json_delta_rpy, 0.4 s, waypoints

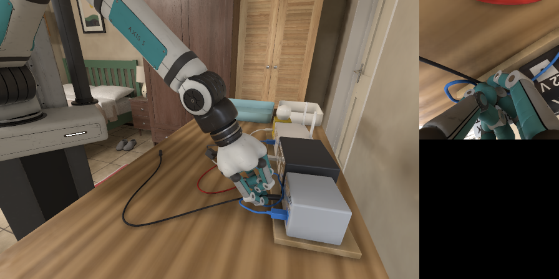R 612 437 877, 39 36 -85, 63 57 53, 24, tips 0 32 88, 8 -1 144, -3 -12 124, 9 -14 107, -8 -1 143. Base. Camera 833 140 1162, -75 52 -40, 57 82 1

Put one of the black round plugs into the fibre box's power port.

{"arm": {"position": {"x": -0.5, "y": 1.9, "z": 5.4}, "rotation": {"roll": 0.1, "pitch": 0.0, "yaw": 0.0}, "grip": 0.20, "thumb": {"thumb_x": 0.0, "thumb_y": -4.0, "thumb_z": 11.4}, "index": {"index_x": -15.1, "index_y": 3.1, "index_z": -10.0}, "middle": {"middle_x": -9.7, "middle_y": -6.1, "middle_z": -15.7}, "ring": {"ring_x": 3.9, "ring_y": -3.4, "ring_z": -13.9}, "little": {"little_x": 16.0, "little_y": 2.6, "little_z": -10.9}}}
